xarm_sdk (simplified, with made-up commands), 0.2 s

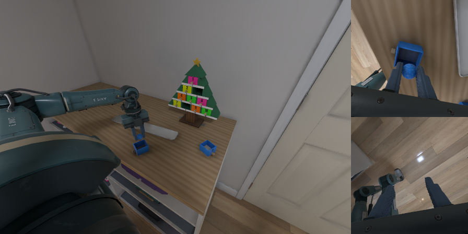R 248 -420 118, -1 0 -100, -26 -97 1, 60. L 337 480 86, -4 -13 -99, 96 -29 0, 26. Base. Head 40 34. Camera 97 57 504, 63 53 -56, 64 -77 0
right.set_servo_cartesian([248.3, -420.0, 117.6, 179.7, 0.4, -15.0])
right.set_gripper_position(462)
left.set_servo_cartesian([336.5, 480.2, 86.0, -179.8, 7.9, 73.3])
left.set_gripper_position(205)
base.move(0.0, 0.0, 0.0)
head.move(40.0, 34.1)

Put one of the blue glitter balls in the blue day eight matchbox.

right.set_servo_cartesian([248.2, -420.1, 117.6, 179.7, 0.4, -15.0])
left.set_servo_cartesian([335.0, 478.9, 80.0, -179.8, 7.9, 72.8])
left.set_gripper_position(186)
base.move(-0.1, 0.0, 0.0)
